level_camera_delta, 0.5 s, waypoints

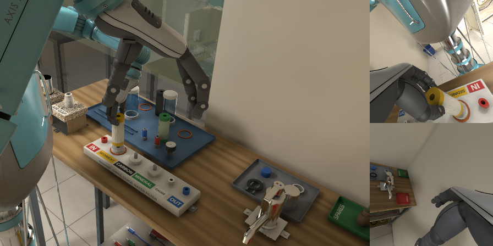R -20 227 404, 0 100 0, 100 0 2, 96, tips 15 -12 123, 21 106 124, 4 106 125. L -158 606 951, 0 100 0, 31 0 95, 33, tips 15 -21 124, 24 -68 125, 7 -69 126. Base. Camera 771, 5 53 84, 99 -10 0

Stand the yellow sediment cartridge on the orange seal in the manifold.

R500500500 L500513500500500500485t501482496i499508498m500510497 B500500500
